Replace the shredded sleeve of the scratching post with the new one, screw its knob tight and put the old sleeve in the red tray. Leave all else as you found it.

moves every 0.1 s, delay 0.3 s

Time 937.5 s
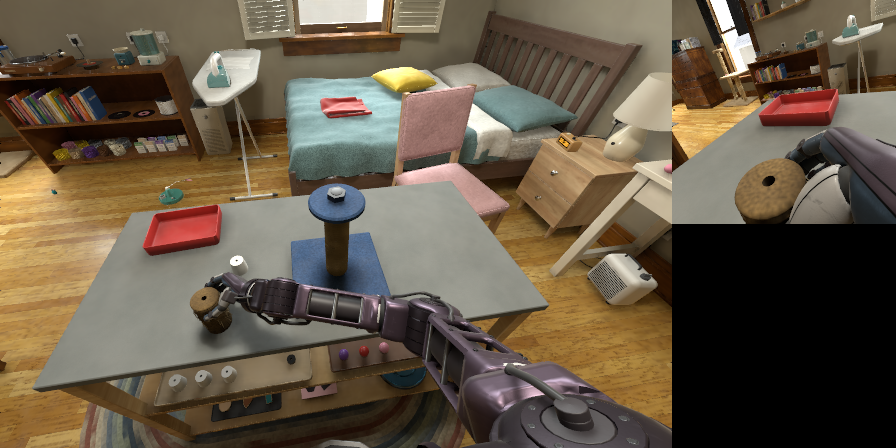C544 R429631323422556472467500594051t513508605i518572605m503571605r489569602l477568591e536612303

R498501501l500499500
R498492501
R498482501
R498473501
R498468501
R499472501
R499480502
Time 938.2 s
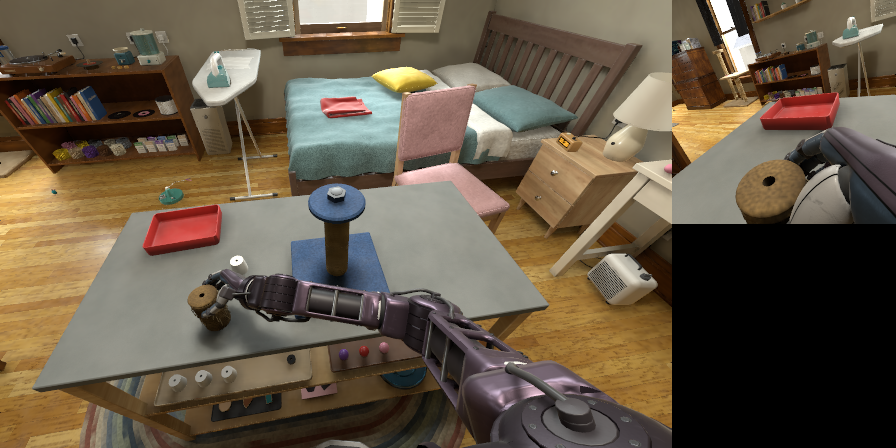C544 R429627323422556473467500594048t513508604i518570606m503569605r489568602l477567591e536611304

R498491502m500497500r501497499
R498498501
hold
R498502501
B500501500
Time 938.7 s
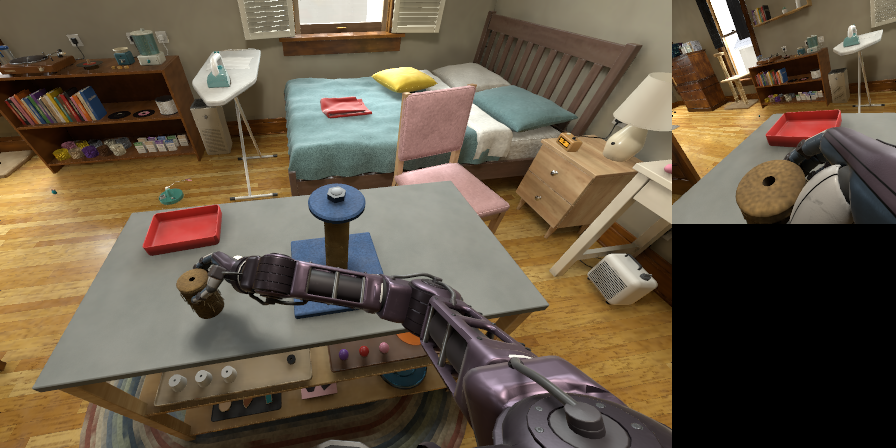C544 R429614323422556473467500594048t513509604i518570606m503569605r489567602l477567591e536606308

B503507497
B508518492
B513530487
B518541483
B521549480
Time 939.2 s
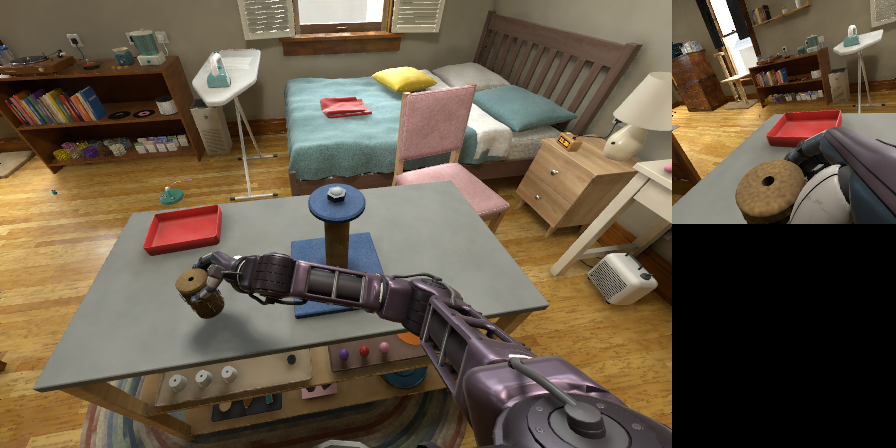C544 R429613323422556472467500594048t513509604i518570606m503569605r490567602l477567591e535606309

B523554477
B524555476
B524555477
B522550479
B519543482
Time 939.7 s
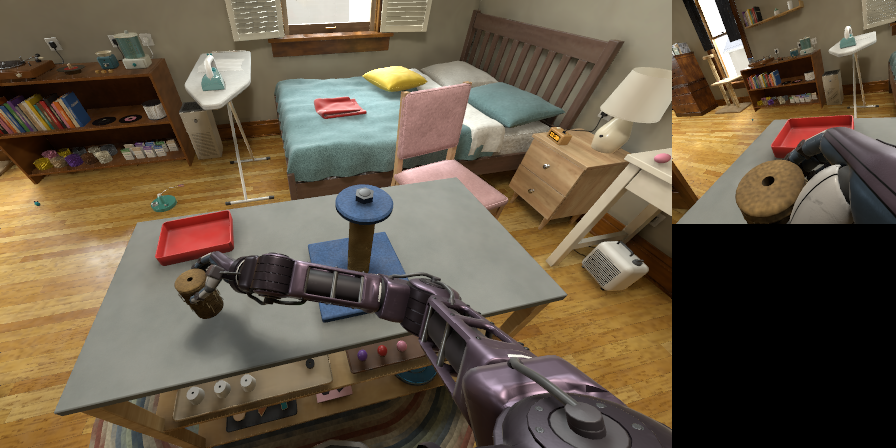C544 R429614323422556472467500594048t513509604i518570606m503569605r490567602l477567591e535606309

B514532486
B509521491
Rt501510500r499498500
hold
hold
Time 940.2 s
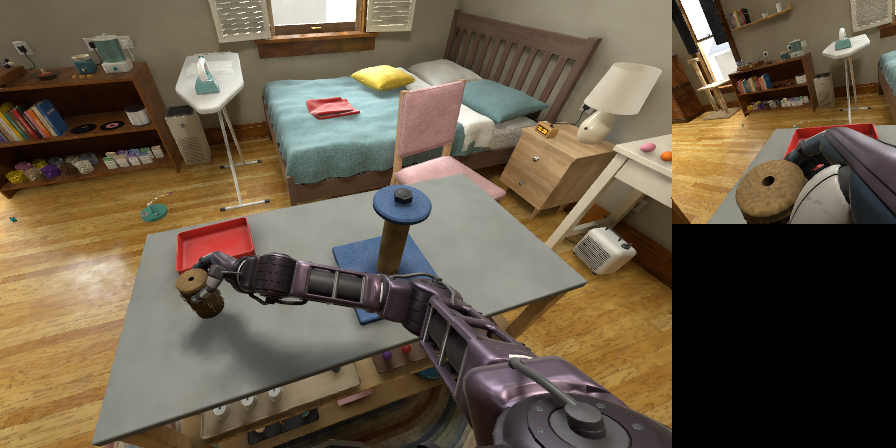C544 R429614323422556472467500594048t513509604i518570606m503569605r490567602l477567591e537606308

hold
hold
hold
hold
hold
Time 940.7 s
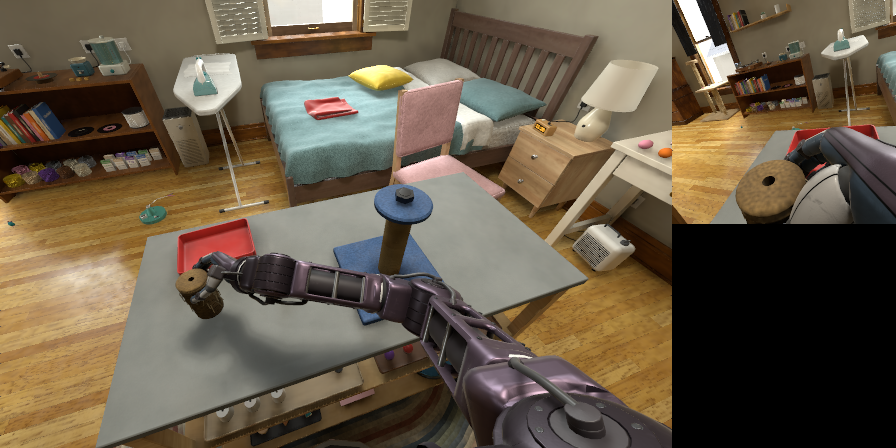C544 R429613323422556472467500594048t513509605i518570606m503569605r489567602l477567591e535606309

R498501514500502500500
R497500528500504500500
R496500540500506500500
R496500549500507500500
R496500553500508499500
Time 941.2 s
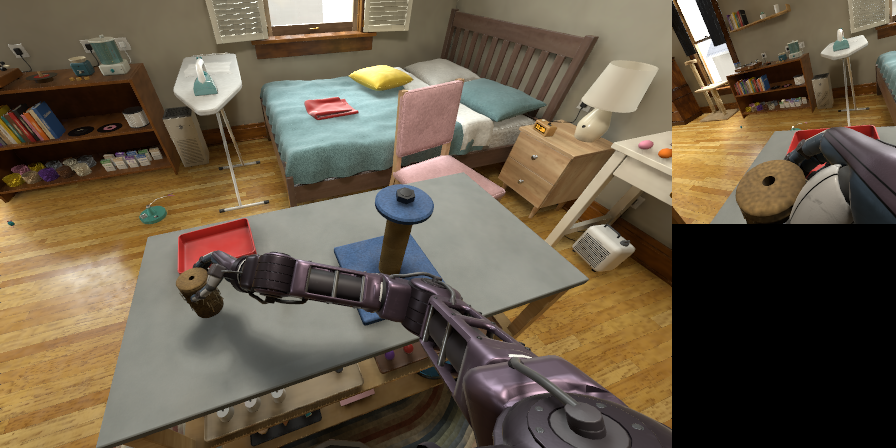C544 R429613325421556473468500595048t513509605i518570606m503569605r489567602l477567591e535606309

R495500554500508499500
R494500556500509500500
R494501555500509500500
R495506554500508499500
R494511548500507499500
